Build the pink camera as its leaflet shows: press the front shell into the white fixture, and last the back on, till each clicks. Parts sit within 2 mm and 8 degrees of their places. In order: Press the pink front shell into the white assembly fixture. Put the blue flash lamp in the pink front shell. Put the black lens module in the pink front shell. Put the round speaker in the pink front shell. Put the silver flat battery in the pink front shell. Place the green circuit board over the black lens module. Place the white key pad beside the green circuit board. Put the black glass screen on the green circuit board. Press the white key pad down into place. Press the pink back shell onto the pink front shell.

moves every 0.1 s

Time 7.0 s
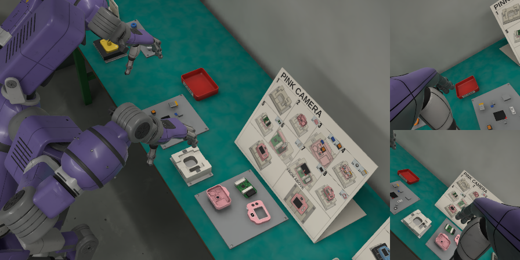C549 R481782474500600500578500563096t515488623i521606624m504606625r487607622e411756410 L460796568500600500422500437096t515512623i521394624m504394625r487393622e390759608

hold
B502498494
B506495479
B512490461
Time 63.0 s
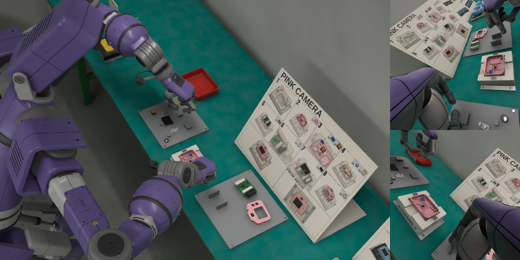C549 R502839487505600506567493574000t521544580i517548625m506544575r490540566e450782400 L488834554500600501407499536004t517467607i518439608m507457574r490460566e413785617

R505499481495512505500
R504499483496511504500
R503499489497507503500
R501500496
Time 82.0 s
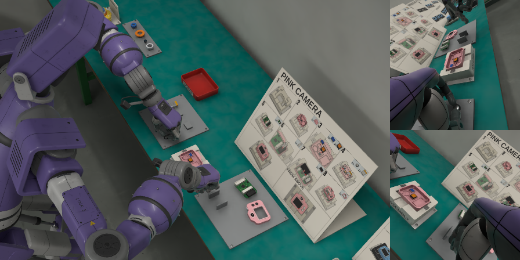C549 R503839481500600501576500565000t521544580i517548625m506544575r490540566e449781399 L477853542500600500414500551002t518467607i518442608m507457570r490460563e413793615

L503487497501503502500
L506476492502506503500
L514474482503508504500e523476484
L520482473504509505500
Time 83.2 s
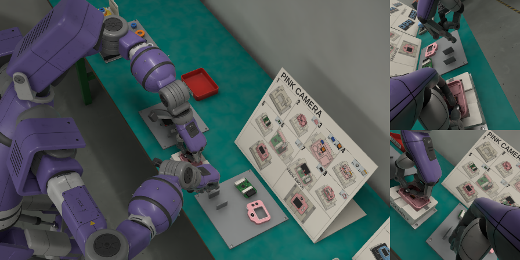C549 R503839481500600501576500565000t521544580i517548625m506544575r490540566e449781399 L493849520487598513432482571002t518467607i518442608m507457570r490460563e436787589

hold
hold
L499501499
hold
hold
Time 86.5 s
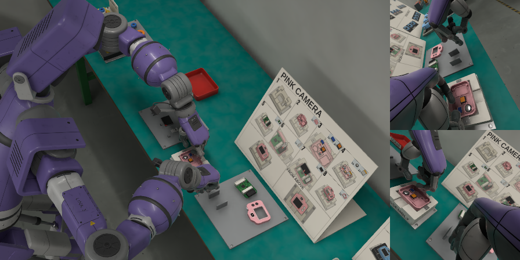C549 R503839481500600501576500565000t521544580i517548625m506544575r490540566e449781399 L494844522488598512431483571006t518468607i518438608m507457574r490460566e436784590

L496490520499504499500t499506501i499495500
L494491534498506498500t499505500
L492496545497509498500e476504534
L491499551497510498500e471505536
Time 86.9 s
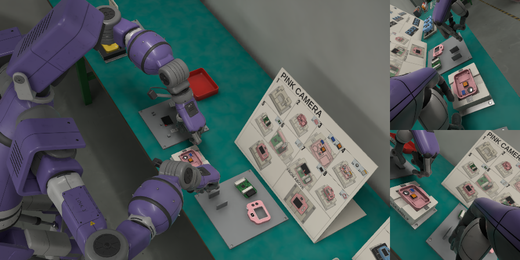C549 R503839481500600501576499565000t521544580i517548625m506544575r490540566e449781399 L492840535492599511438486577013t517473607i517433608m507457574r490460566e429785601

L491499552497510498500e471507532
L490500551496510498500e472509528
L491500552496509498500e472509525
L491502553497509498500e473510521
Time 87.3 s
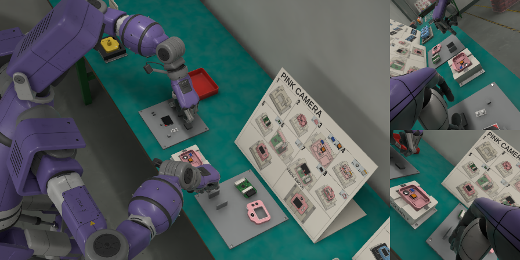C549 R503839481500600501576500565000t521544580i517548625m506544575r490540566e449781399 L489840557497600506449493586014t517473607i517433608m507457574r490460566e417788613

L491504551497510499500e477509516
L492510546497510499500e482510511
L493516540497509499500e487512507
L496519525498506499500
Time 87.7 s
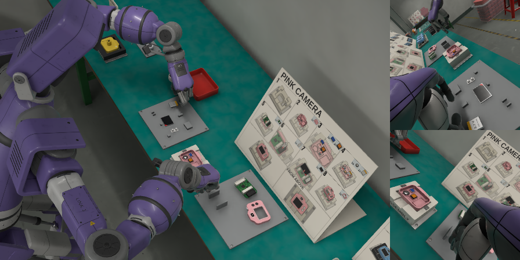C549 R503839481500600501576500565000t521544580i517548625m506544575r490540566e449781399 L486843575499600502460498591014t517473607i517433608m507457574r490460566e409793619

L498519513498504499500
L500512504
L500505501500501500500
hold
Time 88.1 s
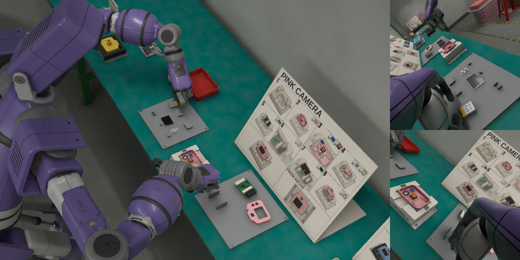C549 R503839481500600501576500565000t521544580i517548625m506544575r490540566e449781399 L485849580500600500464501593014t517473607i517433608m507457574r490460566e408796618

hold
L494504497
L488509496
L490513497
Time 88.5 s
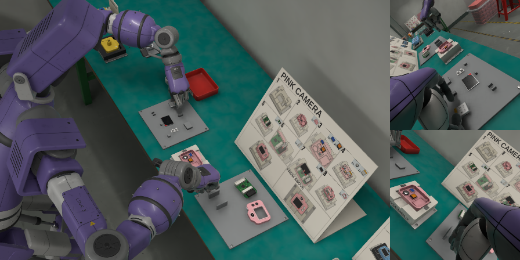C549 R503839481500600501576500565000t521544580i517548625m506544575r490540566e449781399 L482852579501600500465500594014t517473607i517433608m507457574r490460566e406797619

L496513499
L500509499
hold
hold
Lt500497500i500503500
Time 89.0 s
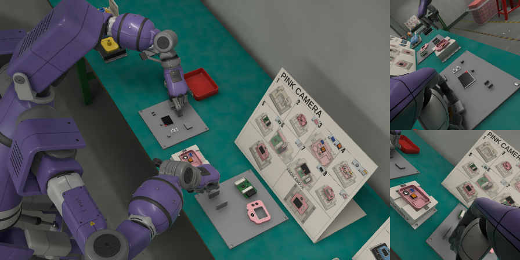C549 R503839481500600501576500565000t521544580i517548625m506544575r490540566e449781399 L482855579500600500465500593014t517473607i517433608m507457574r490460566e405799619

Lt501495500i501505500
Li501505500
Li501506500
Li501505500
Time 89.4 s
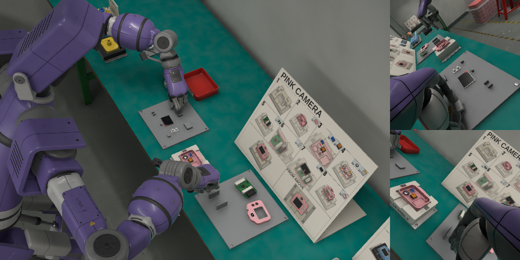C549 R503839481500600501576500565000t521544580i517548625m506544575r490540566e449781399 L482855579500600500465500593007t518469607i518438608m507457574r490460566e405799619

Lt500502499i500501499
Lm499500499r500500499
Lt500498499i500502499m500500498r500500498
L500499500m500500497r500500497
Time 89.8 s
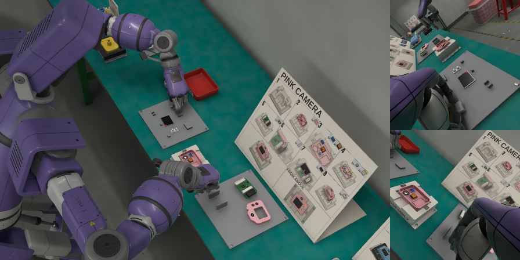C549 R503839481500600501576500565000t521544580i517548625m506544575r490540566e449781399 L482855579500600500465500594008t518471606i518439608m506457573r490460565e405799619

L500492500i500503500
L500486500
L500489500
L500496500i501503498m500500499
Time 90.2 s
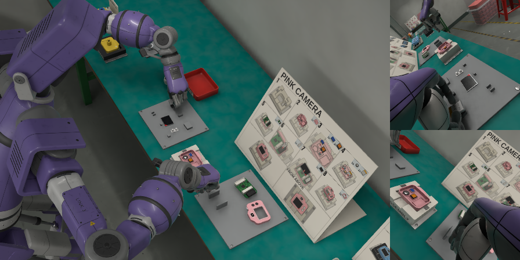C549 R503839481500600501576500565000t521544580i517548625m506544575r490540566e449781399 L482851579500600500464500593007t518470607i518439609m507457571r490460563e405797620

hold
hold
R506500502500493500500 L502487493e503491500
R513500504500486500500 L505476484500499500500e506485499
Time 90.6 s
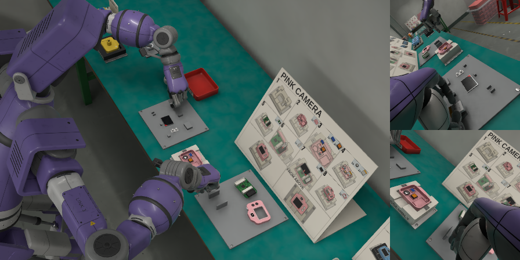C549 R503839481500600501575500566000t521544580i517548625m506544575r490540566e450781400 L481850579500600500464500593007t518470607i518439608m507457570r490460563e406796620

R516499505500483500500 L509478469500498500500
R516499504500483500500 L511488457499497500500
R516499505500483500500 L513494450499497500500
R516499505500482499500 L514498449499497499500e525498482
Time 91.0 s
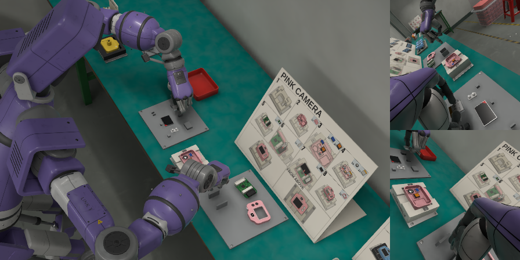C549 R510838483499600501557500582000t521544580i517548625m506544575r490540566e455784403 L485842564501600499461501592007t518470607i518439608m507457570r490460563e413793616

R516500505500482499500 L514501450499497499500e524497481
R516499505500483500500 L513501449499497499500
R516499505500483500500e518503515 L514501449500497499500
R516499505500482500500e518504517 L514501448500497499500
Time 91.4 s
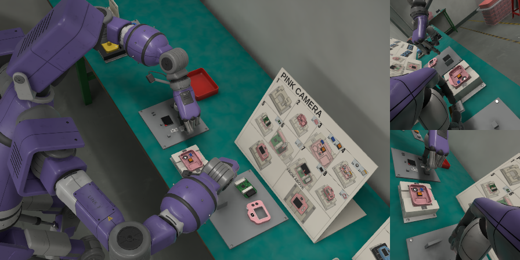C549 R517838485499600501534500594000t521544580i517548625m506544575r490540566e462786409 L491842543501600499458502591007t518470607i518439608m507457570r490460563e424792606

R516499504500482499500e518506518 L514501449499497499500
R514501504500484500500e516505517 L513502451499497499500
R509499503500490500500e511503512 L512504454499497499500
R503499501 L510506461
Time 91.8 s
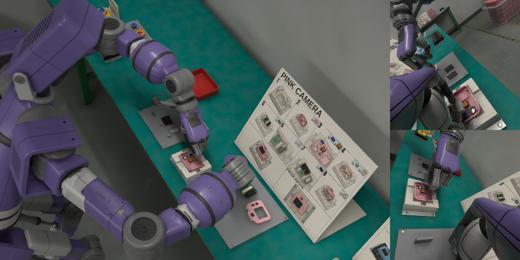C549 R523838487499600501510499599000t521544580i517548625m506544575r490540566e468788415 L497843521502600498454502589007t518470607i518439608m507457570r490460563e434792593

L507510473499499499500
L503513487
L501510496
hold
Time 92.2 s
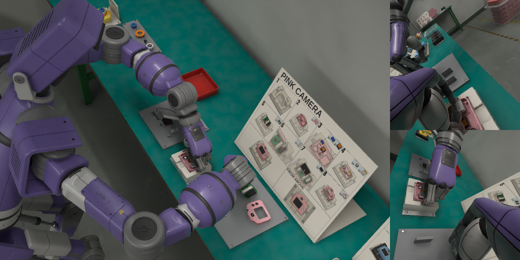C549 R523838487499600501509499600000t521544580i517548625m506544575r490540566e468788415 L499848511502600497452503588007t518470607i518439608m507457570r490460563e437794587

hold
hold
L500501501500499500500
L499501502
hold
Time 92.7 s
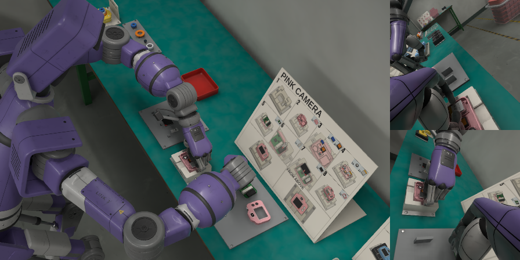C549 R523838487499600501510499600000t521544580i517548625m506544575r490540566e468788415 L499848512503600497452504587007t518470607i518439608m507457570r490460563e436794587

hold
L500501500
hold
hold
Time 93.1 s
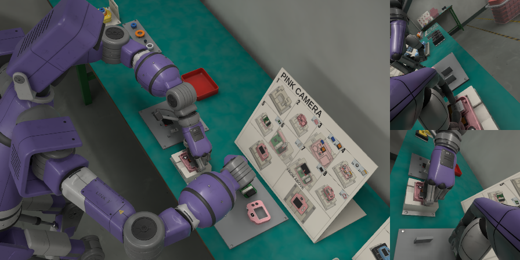C549 R523838487499600501510499600000t521544580i517548625m506544575r490540566e468788415 L499849512503600497452504587007t518470607i518439608m507457570r490460563e436795587

L500500500
L500500500500500501500
L500500500499499502500
hold
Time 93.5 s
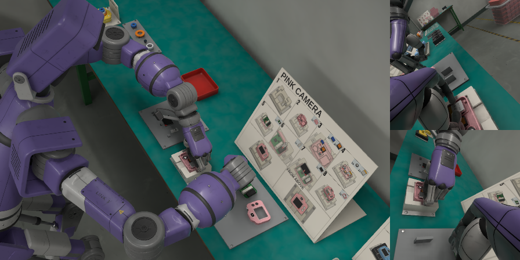C549 R523838487499600501510499600000t521544580i517548625m506544575r490540566e468788415 L499849512501600497451503587007t518470607i518439608m507457570r490460563e436795587

hold
L500500499499500501500
L500500499499501502500
L501500499499501502500
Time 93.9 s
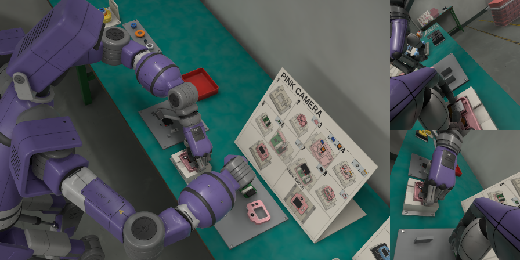C549 R523838487499600501510499600000t521544580i517548625m506544575r490540566e468788415 L499849511499600495451504587007t518470607i518439608m507457570r490460563e436795587

hold
hold
L499500500
hold
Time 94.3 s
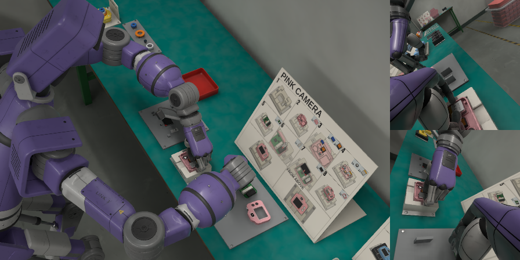C549 R523838487499600501510499600000t521544580i517548625m506544575r490540566e468788415 L499849511499600495452504587007t518470607i518439608m507457570r490460563e437796586

Li500502499
Lt500500499i500501500
Lt500501500i500499500
Lt500502500
